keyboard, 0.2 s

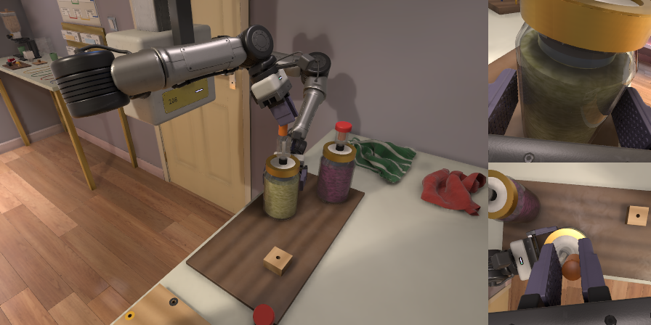R 95 281 644, 47 86 -20, -38 0 -93, 20. L 102 501 696, -28 9 -96, -96 0 28, 94. Base. Camera 595, -1 53 85, 100 2 0

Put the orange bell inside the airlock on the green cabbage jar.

R> d6 f4 w14 q2 x6
